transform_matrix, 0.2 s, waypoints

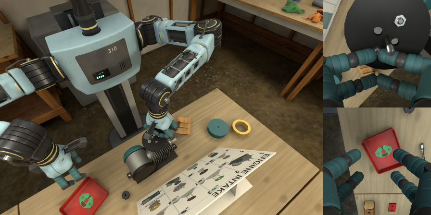R 411 -266 217, 0 0 -100, 100 0 0, 41, tips 18 -29 131, 19 29 131, -19 28 131, -19 -29 131. L 436 42 179, 0 0 -100, -85 -53 0, 0, tips 19 8 109, 19 -8 109, -19 -6 108, -19 6 108. Base. Camera 706 -87 723, -54 28 -79, 54 84 -7
right matrix: 0.001 1.000 0.001 0.411 1.000 -0.001 0.004 -0.266 0.004 0.001 -1.000 0.217; gripper: 0.041; thumb: 0.018 -0.029 0.131; index: 0.019 0.029 0.131; middle: -0.019 0.028 0.131; ring: -0.019 -0.029 0.131
left matrix: 0.530 -0.848 0.001 0.436 -0.848 -0.530 0.002 0.042 -0.001 -0.002 -1.000 0.179; gripper: 0.000; thumb: 0.019 0.008 0.109; index: 0.019 -0.008 0.109; middle: -0.019 -0.006 0.108; ring: -0.019 0.006 0.108
base: 0.000 0.000 0.000

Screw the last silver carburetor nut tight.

right matrix: 0.001 1.000 0.000 0.411 1.000 -0.001 0.002 -0.266 0.002 0.000 -1.000 0.216; gripper: 0.042; middle: -0.019 0.029 0.131
left matrix: -0.101 -0.995 0.000 0.448 -0.995 0.101 0.002 0.044 -0.002 0.000 -1.000 0.178; thumb: 0.019 0.002 0.105; index: 0.019 0.001 0.103; middle: -0.019 0.000 0.104; ring: -0.019 0.000 0.104
